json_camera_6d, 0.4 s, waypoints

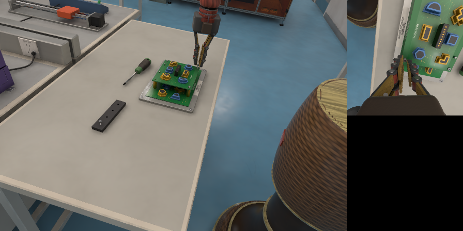R 100 -221 962, -11 75 65, -99 -8 -7, 8. Camera 531, 11 -75 -65
{"arm": {"position": [0.100, -0.221, 0.962], "rotation": [0.004, 0.656, -0.755, -0.994, -0.080, -0.074], "gripper": 0.008}}

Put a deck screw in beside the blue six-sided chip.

{"arm": {"position": [0.099, -0.213, 0.970], "rotation": [-0.117, 0.638, -0.761, -0.987, -0.161, 0.016], "gripper": 0.006}}
